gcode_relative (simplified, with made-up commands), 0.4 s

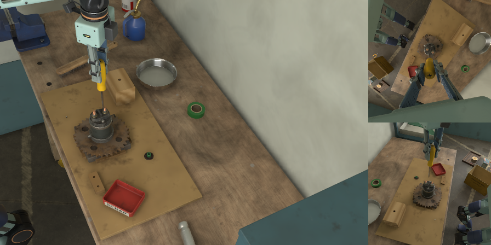R 472 43 325, 0 0 -100, 71 71 0, 26. Camera 225 -786 1125, 35 55 -76, 89 -46 8

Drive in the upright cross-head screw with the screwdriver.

G91 G1 X-4.1 Y-6.4 Z-16.5 A0.2 B-0.1 C4.0 S0.0
